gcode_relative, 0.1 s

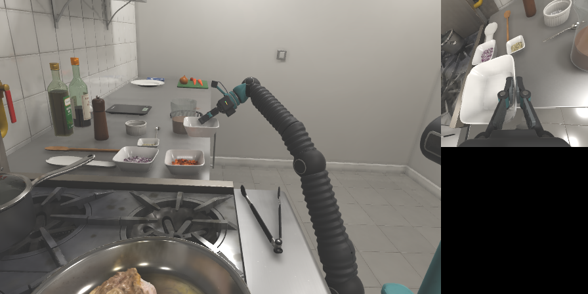R 545 -403 116, 79 25 -55, 2 -92 -39, 4. Camera 527 666 436, -5 -93 -37, -100 3 6

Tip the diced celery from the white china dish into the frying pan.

G91 G1 X9.2 Y-15.0 Z-11.3 A0.0 B0.0 C-1.5 S0.0
